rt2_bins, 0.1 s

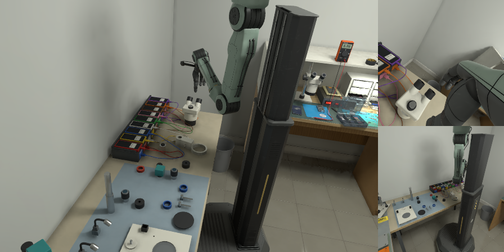R 197 -451 1049, -1 0 -100, -26 -97 0, 84, tips 19 4 148, 27 108 150, 5 108 150, -16 108 146. Base. Camera 406 1177 1745, -9 -85 -52, -100 7 6

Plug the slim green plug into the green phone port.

1 128 128 128 128 128 128 69 128 128 128 128 128 128 128 128 128 128 128 128 128 128 128
